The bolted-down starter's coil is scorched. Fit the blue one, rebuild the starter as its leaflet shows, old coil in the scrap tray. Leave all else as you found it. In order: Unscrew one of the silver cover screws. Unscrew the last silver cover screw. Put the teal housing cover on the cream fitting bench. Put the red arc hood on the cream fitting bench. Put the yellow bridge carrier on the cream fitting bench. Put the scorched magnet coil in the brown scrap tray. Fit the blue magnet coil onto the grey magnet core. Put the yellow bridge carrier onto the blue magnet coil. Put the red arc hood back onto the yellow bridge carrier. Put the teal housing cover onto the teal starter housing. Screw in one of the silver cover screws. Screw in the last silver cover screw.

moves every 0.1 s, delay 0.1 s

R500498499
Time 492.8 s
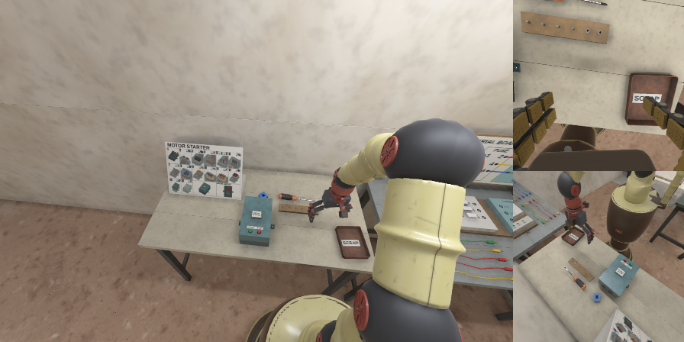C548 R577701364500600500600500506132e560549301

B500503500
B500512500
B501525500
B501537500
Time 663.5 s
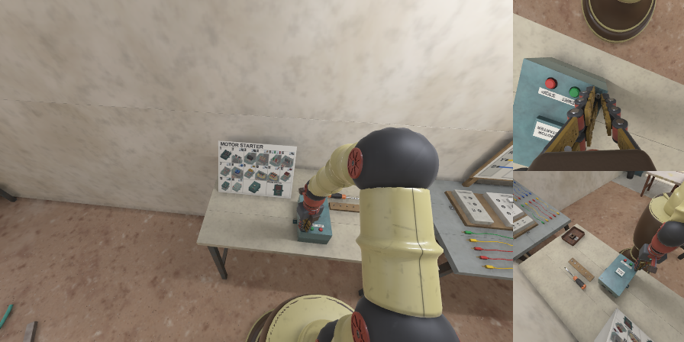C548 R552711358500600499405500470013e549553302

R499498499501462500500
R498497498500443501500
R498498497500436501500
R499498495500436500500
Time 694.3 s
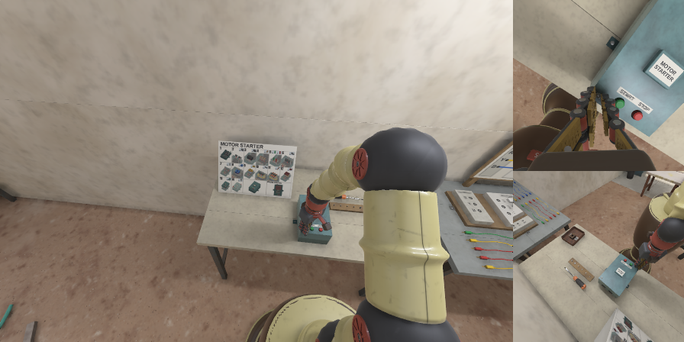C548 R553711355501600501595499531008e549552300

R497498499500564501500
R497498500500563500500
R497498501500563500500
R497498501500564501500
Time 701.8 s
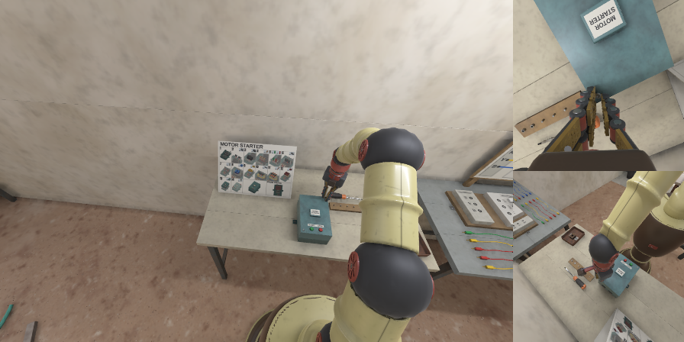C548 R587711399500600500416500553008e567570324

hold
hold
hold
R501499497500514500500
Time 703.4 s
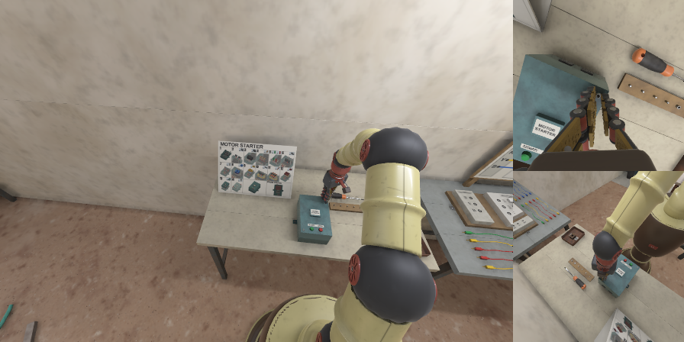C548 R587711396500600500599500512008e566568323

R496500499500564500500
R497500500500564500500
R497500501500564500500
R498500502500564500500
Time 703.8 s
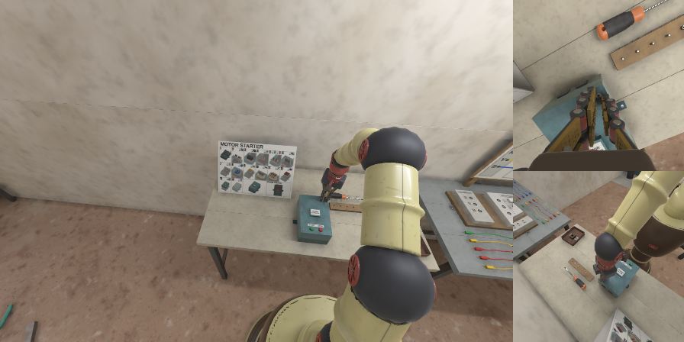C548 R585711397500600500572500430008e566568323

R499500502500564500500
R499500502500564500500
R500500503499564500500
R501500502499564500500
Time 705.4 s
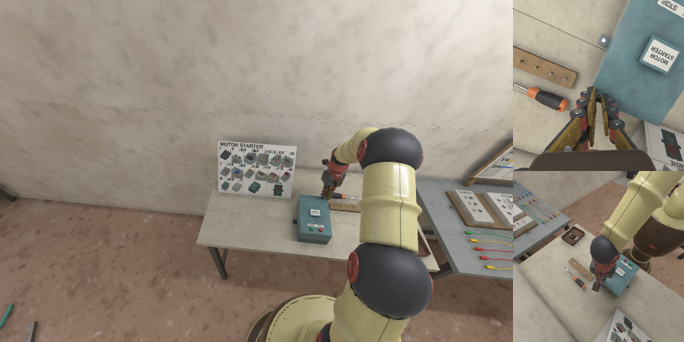C548 R586711399500600500406500467008e566570324

hold
hold
hold
hold
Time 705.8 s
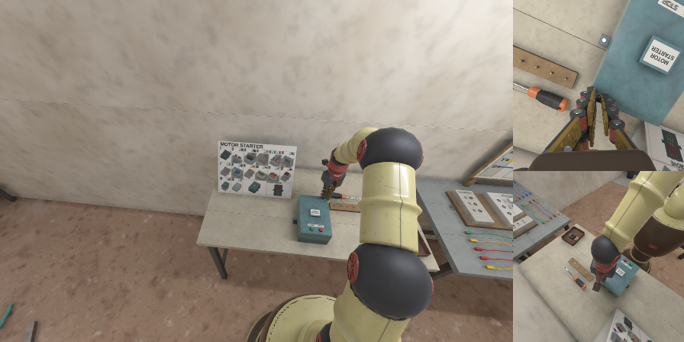C548 R586711399500600500406500467010e566570324

hold
hold
R499499498500486500500
R498498497500462500500
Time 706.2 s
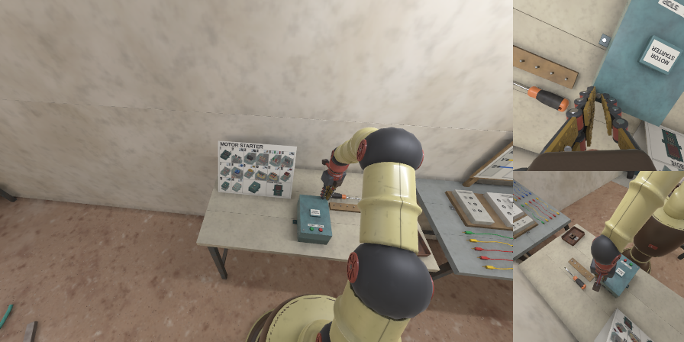C548 R586711399500600500408500462014e566570324

R497497496500444500500
R497498496500437500500
R497498496500436500500
R498498496500436500500
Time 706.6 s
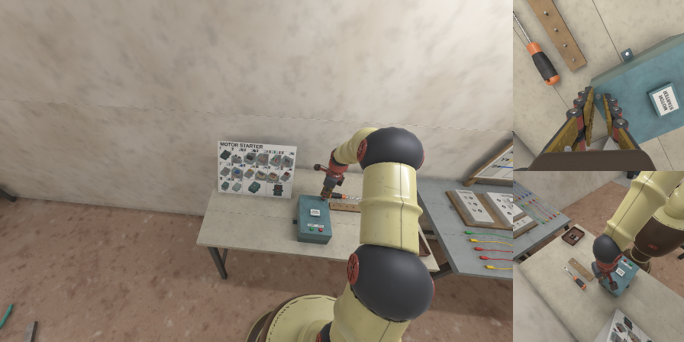C548 R585710398500600500466500406015e565569323

R499498496500436500500
R500498496500437501500
R501498496500437501500
R502498496500437500500
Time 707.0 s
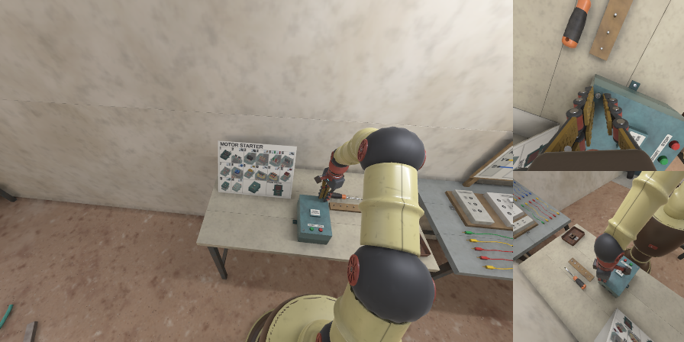C548 R585710397499600500552500415015e565568323

R503498496500437500500
R503498497500437500500
R503499498500437500500
R503499499500436500500
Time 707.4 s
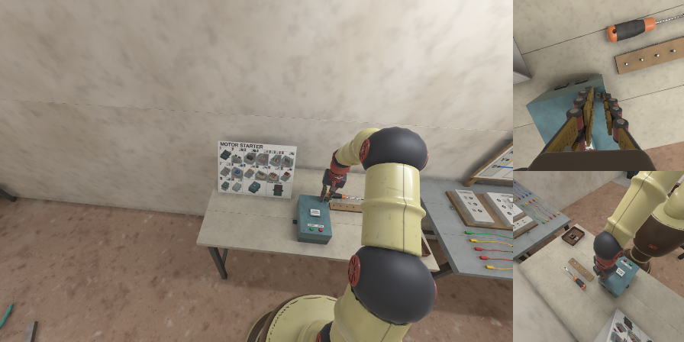C548 R586710396500600500599500488015e566568322

R503499499500436500500
R503498500500437500500
R503498501500437500500
R502498502500437501500
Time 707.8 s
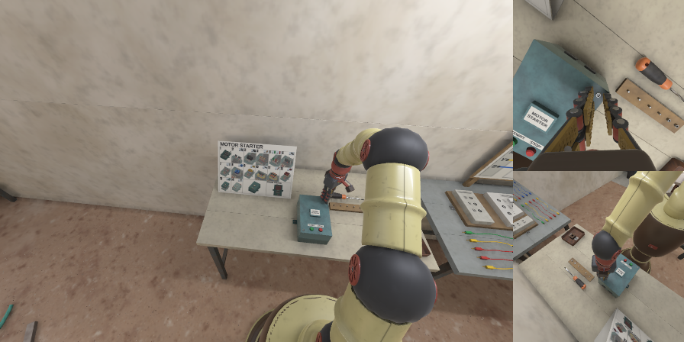C548 R588710396500600500571500570015e567568323

R501498503500437501500
R500498503501437500500
R499498503501436500500
R499499502500436500500
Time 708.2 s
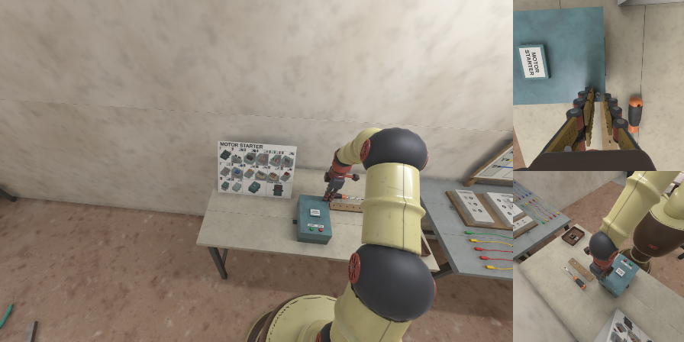C548 R588710398500600500490500599015e567569323

R498499502500437500500
R497499502500437501500
R497498501500450501500
R498498500501474500500
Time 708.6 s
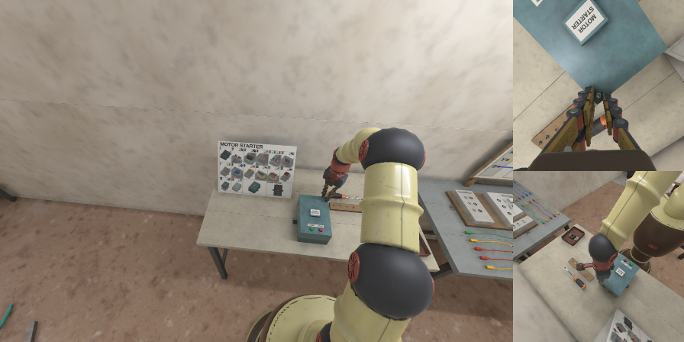C548 R587711399499600499419500559015e567570324

hold
hold
R500498498500500500500
hold
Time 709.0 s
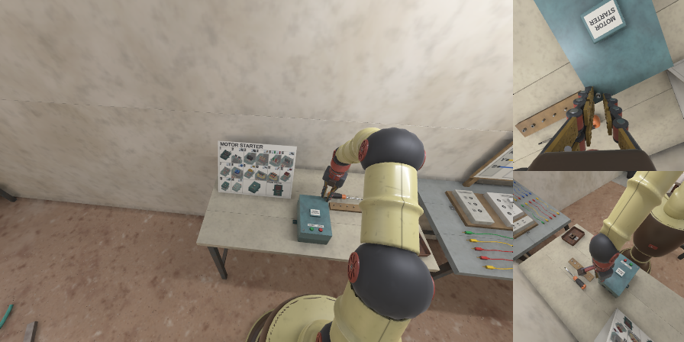C548 R587710399500600500416500554015e567570324

R500499499
R499499499500500500485
R499498499
hold
hold
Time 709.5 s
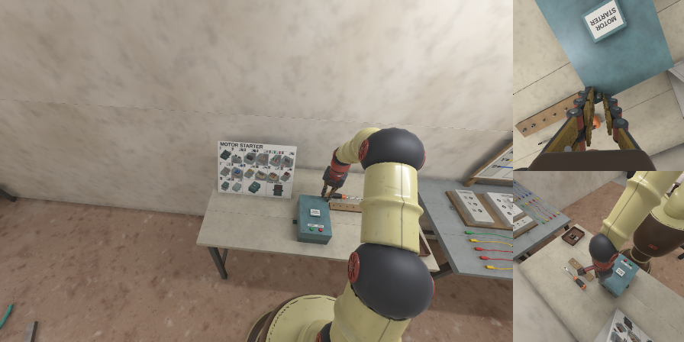C548 R587710399500600500415500553010e567570324

hold
hold
hold
hold
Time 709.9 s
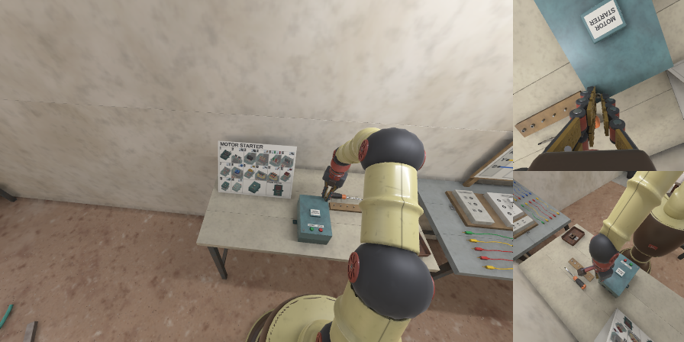C548 R587711399500600500415500553008e567570324

R501498498500514500500
R502498497500537500500
R502498496500556499500
R502498495499563499500
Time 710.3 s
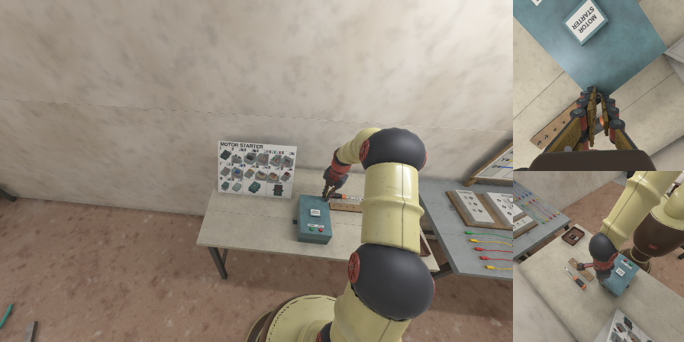C548 R588711398500600500446499584008e567569323

R501498495499563499500
R500498495499563500500
R499498495500563500500
R499498495500563500500
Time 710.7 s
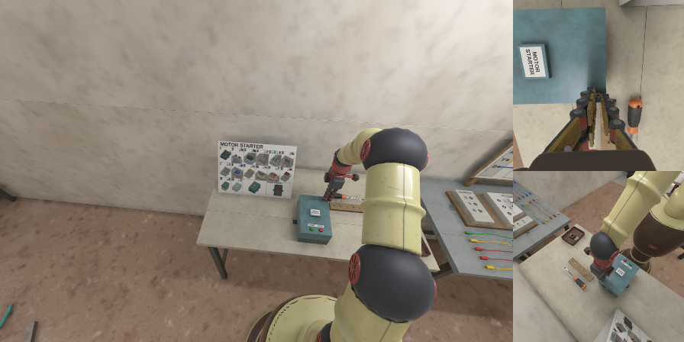C548 R588711397499600500533500595008e567569323

R498498496499563499500
R497498496499564500500
R497498497499564500500
R496498497500563500500
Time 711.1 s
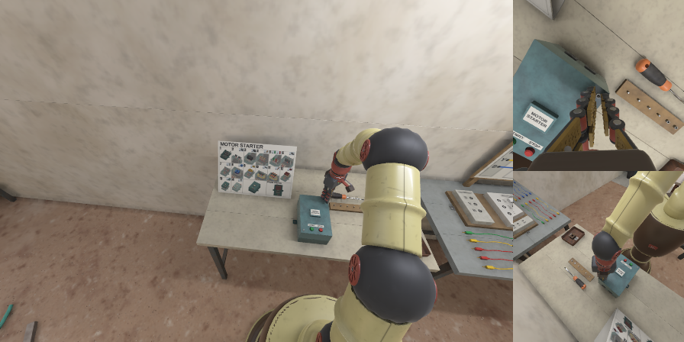C548 R587711396500600500594500533008e567568322

R496498498500563499500
R496498499500563500500
R497498500500563500500
R497498501500563500500
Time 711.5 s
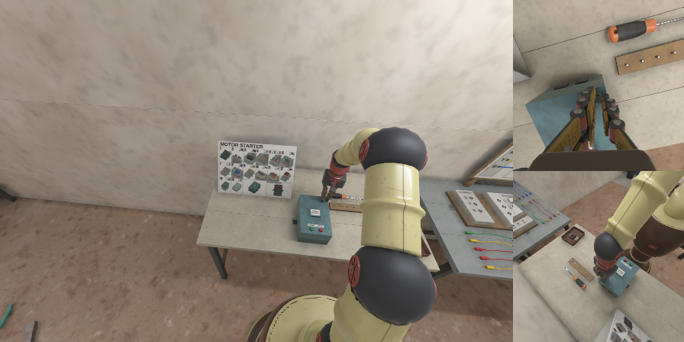C548 R585711396500600500585500448008e566568322

R498498501500564500500
R498498502500564500500
R499498502500563499500
R500498502500563499500
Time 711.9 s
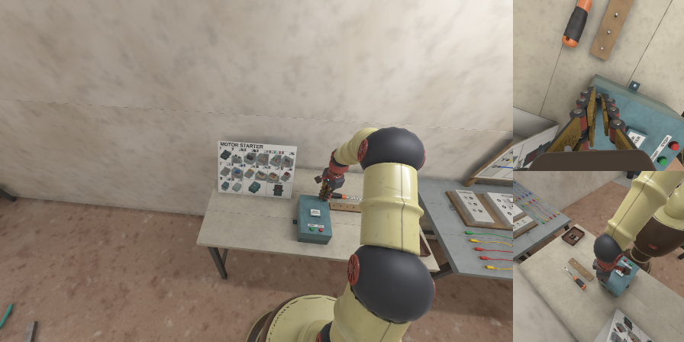C548 R585711397500600500512500401008e565569323

R501498502500563499500
R501498502500564500500
R502498502500564499500
R503498501500564499500
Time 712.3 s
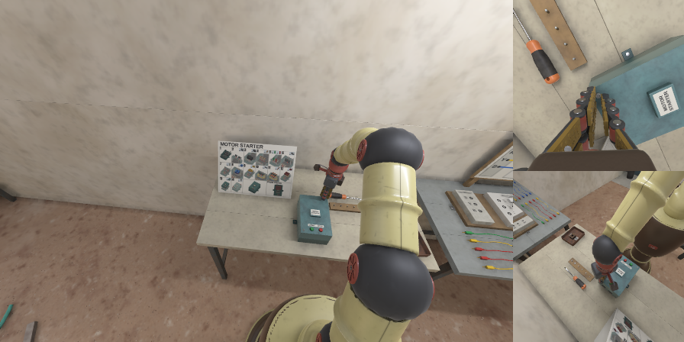C548 R585711399500600500430500429008e566569324

R502498500500550499500
R501498499500526500500
hold
R500498499
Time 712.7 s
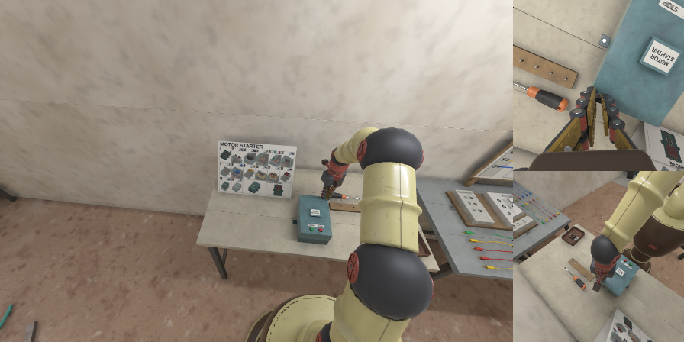C548 R586711399499600500406499467008e566570324

hold
R500498499500500500510
R500498499500500500507
hold
hold
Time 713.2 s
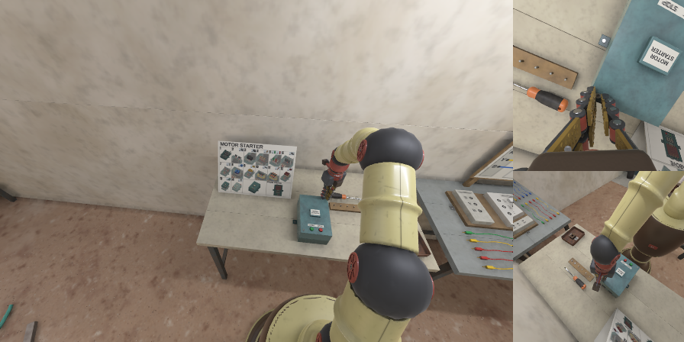C548 R586711399499600500406499467011e566570324

hold
hold
R499498498500486499500
R498498498500463500500
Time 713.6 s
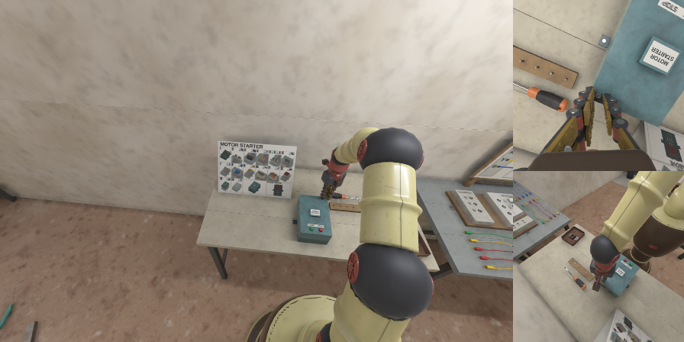C548 R586711399500600500408500461015e566570324

R496498497500445500500
R497498496500438501500
R497498495500436501500
R498498495500436500500
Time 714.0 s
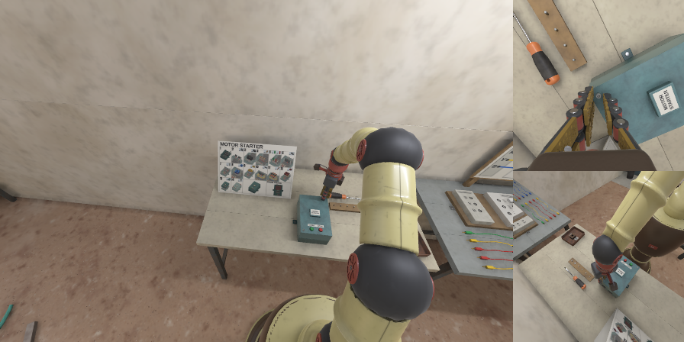C548 R585710398500600500467499406015e565569323

R499499495501437500500
R500498495500437501500
R501498495500437501500
R502498497500437500500
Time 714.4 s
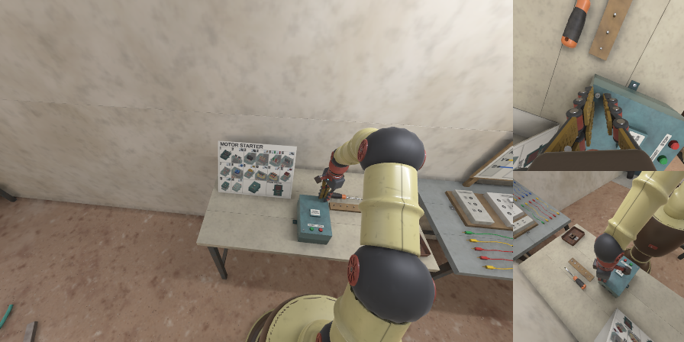C548 R585710397499600500553500415015e565568323

R503499497500437500500
R503499497500437500500
R503499498500436501500
R503499498500436500500
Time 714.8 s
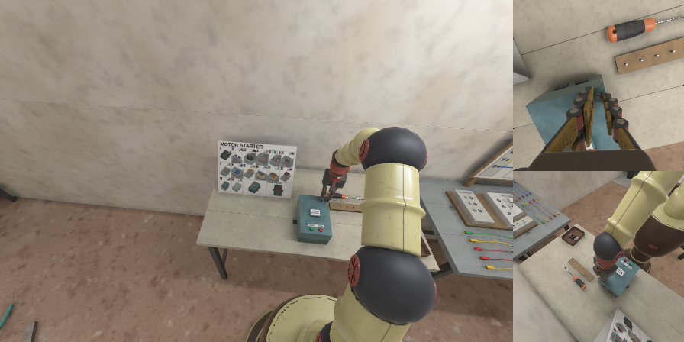C548 R586710396500600500599500488015e566568322

R503499499500437500500
R503498500500437500500
R503499501500437500500
R502499502500437500500
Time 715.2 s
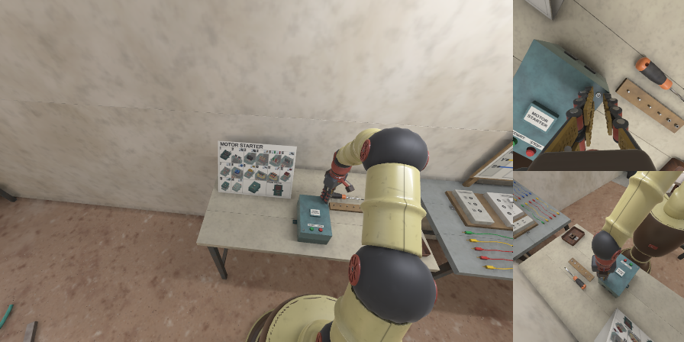C548 R588710396500600500571500570015e567569323

R501499503500437501500
R500499503500436501500
R499499503500436500500
R498499502501437500500
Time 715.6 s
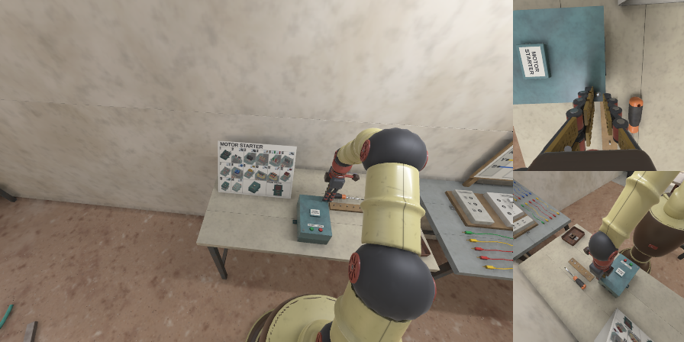C548 R588711398500600500490500599015e567570323

R496499502500437500500
R496499501500437500500
R497499501500450500500
R499499499500474501500
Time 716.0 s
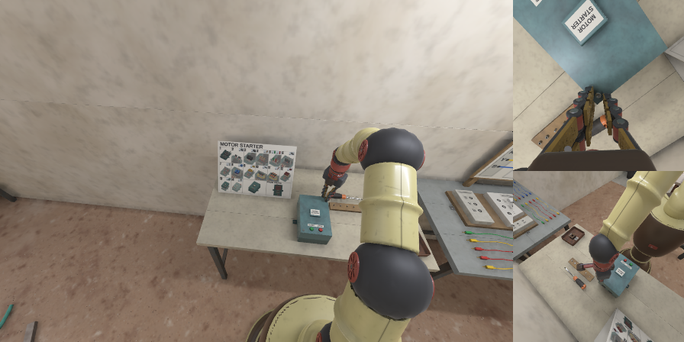C548 R587710399500600500420500559015e566570324

hold
R500499498500499500500
hold
hold
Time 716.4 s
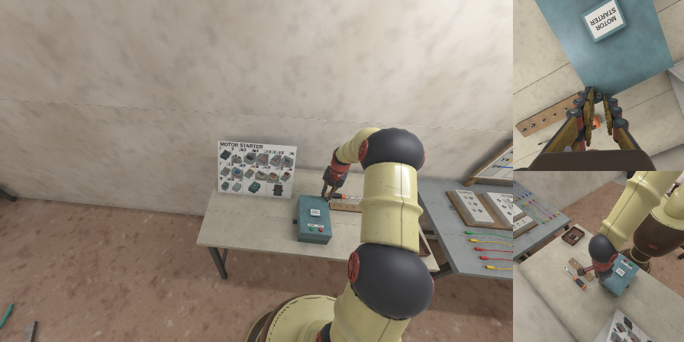C548 R587711399500600500415500553015e567570324

R499499499500501500485
hold
hold
hold
hold
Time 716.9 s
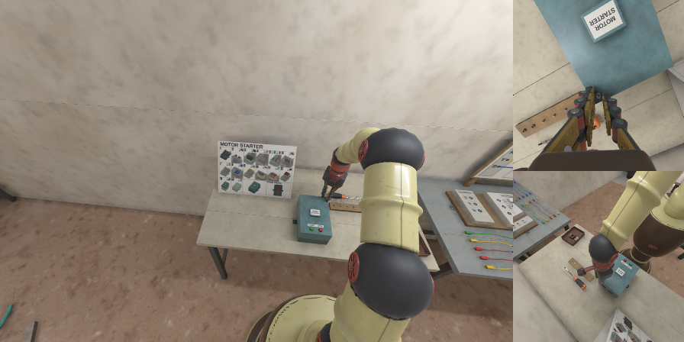C548 R587711399500600499416500554009e567570324

R500498499
hold
hold
R500498498501513500500
